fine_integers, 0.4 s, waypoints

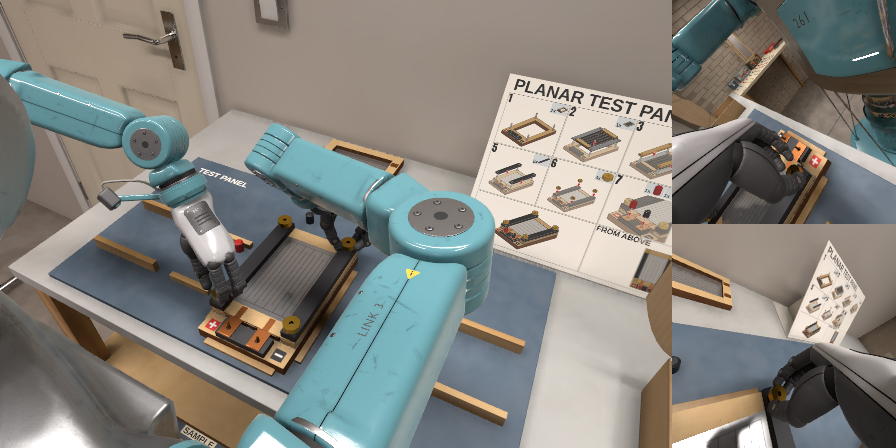R 571 -68 67, 0 0 -100, 67 -74 0, 16, tips 15 32 124, 25 63 125, 7 62 125. L 386 55 80, 0 0 -100, 29 96 0, 20, tips 24 -31 123, 24 -68 125, 4 -64 124. Base. Camera 64 -313 614, 66 35 -67, 47 -88 0
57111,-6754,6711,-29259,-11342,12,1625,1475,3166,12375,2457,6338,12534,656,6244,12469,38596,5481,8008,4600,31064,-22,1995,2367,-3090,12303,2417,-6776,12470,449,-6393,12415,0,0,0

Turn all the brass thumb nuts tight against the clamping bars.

57125,-6727,6685,-31093,-4518,107,35,1950,5960,11231,2103,4783,11948,541,4843,11852,38626,5476,6756,2569,31309,-12,3117,1657,-2383,12447,2415,-6981,12486,556,-6966,12511,4,-3,0
